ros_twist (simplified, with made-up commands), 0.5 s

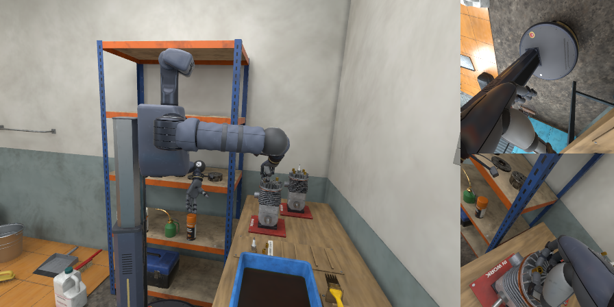R 522 81 259, 0 0 -100, -1 100 0, 2, tips 18 34 106, 19 57 108, 7 45 63, -10 43 56, -22 42 51. L 199 150 119, 26 -88 -40, 57 -20 80, 96, tips 15 12 123, 21 -106 124, 4 -106 125, -13 -107 122, -28 -104 102. Base. Camera 116 -969 602, 20 96 -18, 98 -19 5

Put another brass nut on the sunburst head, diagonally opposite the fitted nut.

right_twist: {linear: {x: 0.002, y: -0.002, z: -0.002}, angular: {x: 0.00, y: 0.00, z: -0.61}}
right_gripper: {position: 0.000}
right_thumb: {thumb_x: -0.001, thumb_y: -0.004, thumb_z: 0.003}
right_index: {index_x: -0.001, index_y: 0.003, index_z: 0.000}
right_middle: {middle_x: 0.000, middle_y: 0.000, middle_z: 0.000}
right_ring: {ring_x: 0.000, ring_y: 0.000, ring_z: 0.000}
right_little: {little_x: 0.000, little_y: 0.000, little_z: 0.000}
left_twist: {linear: {x: 0.000, y: 0.000, z: 0.000}, angular: {x: 0.00, y: 0.00, z: 0.00}}
left_gripper: {position: 0.096}
left_thumb: {thumb_x: 0.000, thumb_y: 0.000, thumb_z: 0.000}
left_index: {index_x: 0.000, index_y: 0.000, index_z: 0.000}
left_middle: {middle_x: 0.000, middle_y: 0.000, middle_z: 0.000}
left_ring: {ring_x: 0.000, ring_y: 0.000, ring_z: 0.000}
left_little: {little_x: 0.000, little_y: 0.000, little_z: 0.000}
cmd_vel: {linear: {x: 0.000, y: 0.000}, angular: {z: 0.000}}
